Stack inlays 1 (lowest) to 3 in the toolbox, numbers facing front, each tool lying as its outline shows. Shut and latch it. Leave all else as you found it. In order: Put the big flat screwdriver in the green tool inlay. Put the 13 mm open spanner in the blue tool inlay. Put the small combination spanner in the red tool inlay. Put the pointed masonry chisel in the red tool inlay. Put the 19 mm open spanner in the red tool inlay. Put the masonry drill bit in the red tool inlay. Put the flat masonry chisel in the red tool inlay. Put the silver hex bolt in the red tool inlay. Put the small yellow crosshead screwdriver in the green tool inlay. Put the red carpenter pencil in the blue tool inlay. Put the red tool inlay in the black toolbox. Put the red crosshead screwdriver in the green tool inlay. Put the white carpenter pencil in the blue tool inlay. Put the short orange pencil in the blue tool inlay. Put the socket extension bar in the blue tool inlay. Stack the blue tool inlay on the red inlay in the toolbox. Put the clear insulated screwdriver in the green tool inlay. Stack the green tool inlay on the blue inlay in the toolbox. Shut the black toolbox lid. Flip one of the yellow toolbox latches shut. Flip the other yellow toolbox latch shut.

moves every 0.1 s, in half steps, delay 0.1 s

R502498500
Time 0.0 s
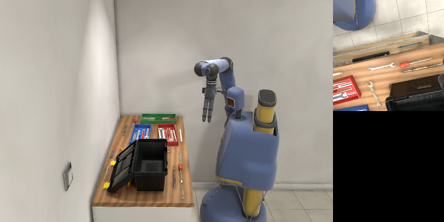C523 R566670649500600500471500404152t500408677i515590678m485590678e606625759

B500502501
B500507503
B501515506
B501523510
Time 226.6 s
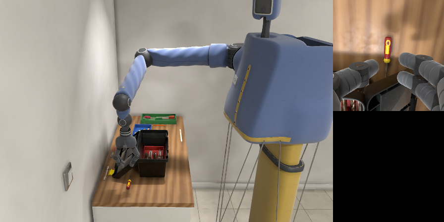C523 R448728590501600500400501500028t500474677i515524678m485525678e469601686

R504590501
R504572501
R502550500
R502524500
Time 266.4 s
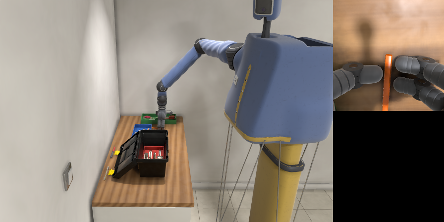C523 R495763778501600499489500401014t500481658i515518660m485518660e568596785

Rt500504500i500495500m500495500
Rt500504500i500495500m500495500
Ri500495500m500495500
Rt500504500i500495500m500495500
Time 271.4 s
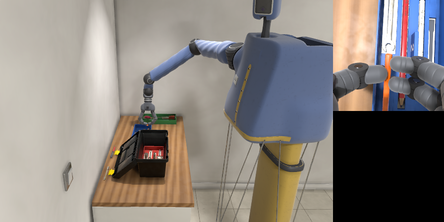C523 R467744752499593463400500503001t500487659i515511660m485511660e558597782

R500522498500500502500
R502522498
R504520499e477510492
R504518503
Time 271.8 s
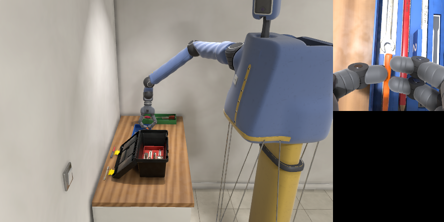C523 R467751752499593463400500502001t500487659i515511660m485511660e554599781

R501514506
hold
hold
hold
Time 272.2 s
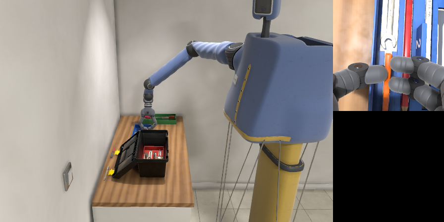C523 R467753753499593463400500503001t500487659i515511660m485511660e553600780

hold
Rt500504497i500497499m500497499
Rt500503498i500498499m500498499
Rt500501500i500499500m500499500
Rt500499500i500501500m500501500
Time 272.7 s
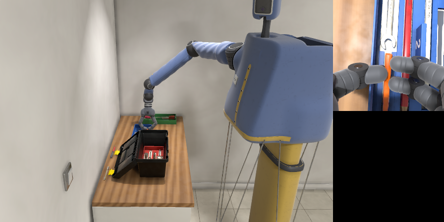C523 R467753753499593463400500503002t500487659i515511660m485511660e553600780

Rt500498500i500502500m500502500
Rt500496500i500504500m500504500
Rt500495500i500505500m500505500
Rt500497500
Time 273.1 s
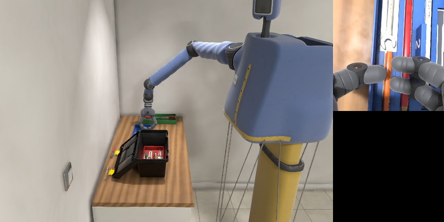C523 R467753753499593463400500503007t500484659i515514660m485514660e553600780

hold
hold
hold
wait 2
R502474502502500498500
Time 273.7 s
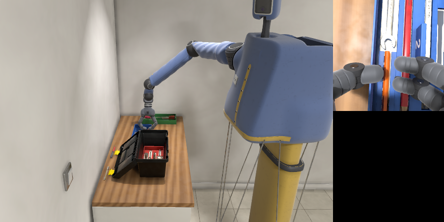C523 R467753753499593463400500503012t500482659i515517660m485517660e553600780

R501454506506500499500t500497500i500503500m500503500
R503450519516500499500t500488500i500512500m500512500
R504456527527498498500t500486501i500513500m500513500
R502466525525498498500
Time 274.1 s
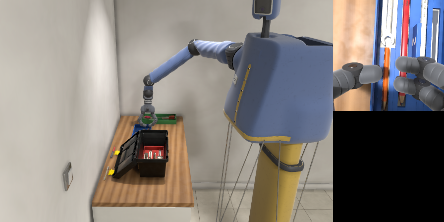C523 R467745757499596472400500503025t500475659i515523660m485523660e557596782

R501476518518500499500i500505500m500505500
R502488511t500499500
R502494500t500500499
hold
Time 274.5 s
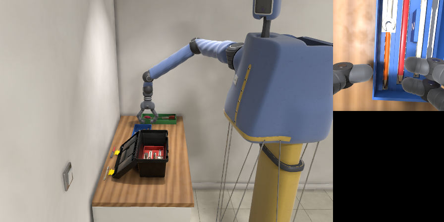C523 R467741761500598482400500502040t500468659i515530660m485530660e558595783

hold
B499501499
B492502491
B478504476
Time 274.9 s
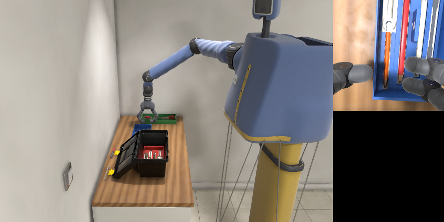C523 R468742761500598482400500503040t500468658i515530660m485530660e562595783

B464507461
B454509449
B448509443
R503494496 B448509444
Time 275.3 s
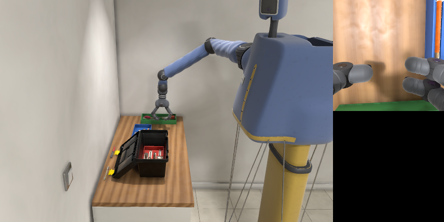C523 R502742777498598482401501514040t500468658i515530660m485530660e597595789

B454509449
B464507459
B478504474
hold
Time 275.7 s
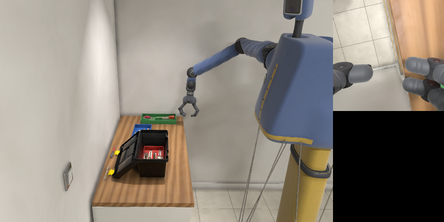C523 R555740793494598483404500529040t500468658i515530660m485530660e649595790

hold
hold
hold
hold
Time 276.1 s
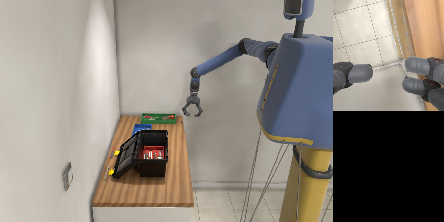C523 R556742795495598483405501530040t500468658i515530660m485530660e651595790

hold
hold
hold
hold
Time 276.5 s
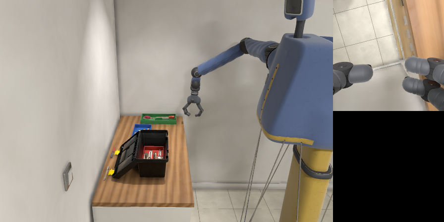C523 R557741794495598483405500530040t500468658i515530660m485530660e651595790

hold
R502472498t500506500i500495500m500495500
R503444496
R502418490i500495500m500495500
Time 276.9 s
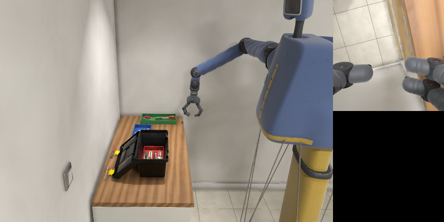C523 R556738794495598483405500530035t500471659i515528660m485528660e653593790

R497404479t500502500i500495500m500495500
R485412455502496498500t500502500
R474432429502494498500t500502500m500498500
R465458409502494498500t500501499i500498499m500498499
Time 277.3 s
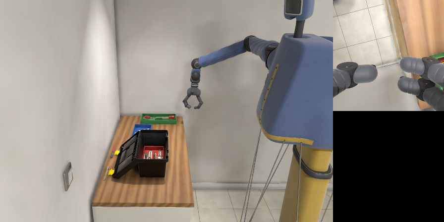C523 R554719787494599484404499528026t500474659i515523660m485523660e658590790

R464482399503494496500t500501500i500500499m500500499
R463494394503494496500m500500499
R463496392502492498500i500501500m500501500e440504498
R465496395502492500500
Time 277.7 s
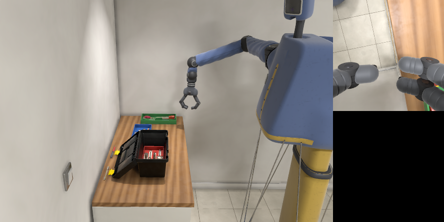C523 R546716766497599487403500524024t500476658i515522659m485522659e647591790

R465494397502494500500m500500501
R467496395502494498500
R465496395504494499500
R463498394502494498500e419510484
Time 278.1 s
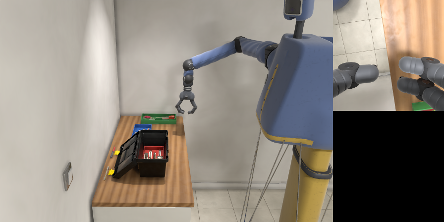C523 R538715743498599489402500519024t500476659i515523660m485523660e632594788

R465498395502492500500e414506479
R465496395504492501500
R465496395504494501500
R465496395502494500500
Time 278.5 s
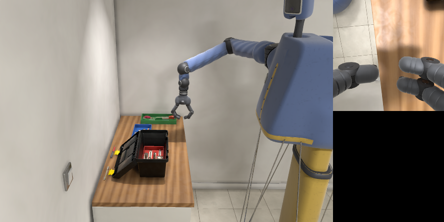C523 R529716720499600492401500514024t500476659i515523660m485523660e612596782

R467496395502494498500e409512464
R467498395504492499500e402508457
R463496394504492501500e404506453
R465496395504494501500
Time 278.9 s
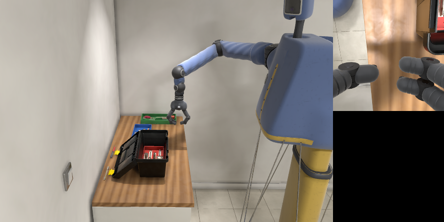C523 R521716697500600495400500508024t500476659i515523660m485523660e590598772

R467496395504494499500e404508441
R465498395502494500500e402482435
R465496397502494500500e406480431
R466494401504492501500e415498429
